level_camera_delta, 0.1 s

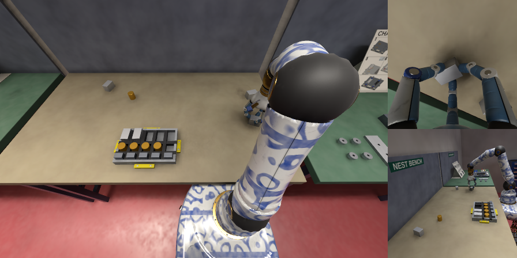R 282 516 426, 0 100 -1, -14 1 99, 32, tips 0 -25 146, 19 11 145, -21 13 146. Base. Head 0 55. Camera 1416, 0 82 57, 100 0 0

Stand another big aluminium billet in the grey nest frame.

R500492500500500500485t500505498i496498498m507493497 B500500500 E499500
